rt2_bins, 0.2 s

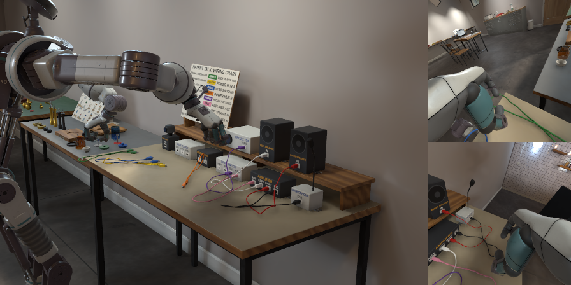R 579 -513 1036, 25 0 -97, -1 -100 0, 20, tips 24 30 133, 25 86 135, 9 54 93. L 451 326 886, 13 18 -97, 80 -60 -1, 13, tips 24 -35 132, 26 -82 134, 8 -54 92. Base. Camera -582 -2102 1571, 57 78 -26, 81 -59 0

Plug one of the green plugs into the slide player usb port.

0 128 128 128 128 128 128 212 128 128 128 128 128 128 128 128 128 147 127 133 131 125 86 228 128 134 130 127 123 130 128 128 129 128 128 128
